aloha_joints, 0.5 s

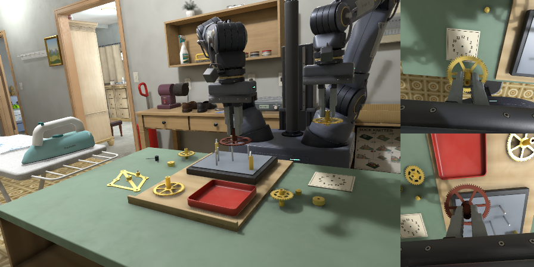R joints -24 47 8 63 -23 82 36, 537 -2 156, -1 0 -100, -1 -100 0, 11. L joints -21 10 -8 103 -19 73 20, 397 195 180, 0 0 -100, 0 -100 0, 11. Torso joints 484. Base. Camera 1162 298 311, -82 -53 -22, -53 85 -8
[-0.371, 0.172, -0.138, 1.797, -0.332, 1.274, 0.343, 0.10, -0.423, 0.826, 0.141, 1.094, -0.405, 1.431, 0.635, 0.10, 0.484, 0.000, 0.000, 0.000]

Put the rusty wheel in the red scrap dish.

[-0.371, 0.170, -0.138, 1.797, -0.331, 1.275, 0.343, 0.00, -0.382, 1.171, 0.114, 0.627, -0.421, 1.507, 0.503, 0.00, 0.484, 0.000, 0.000, 0.000]
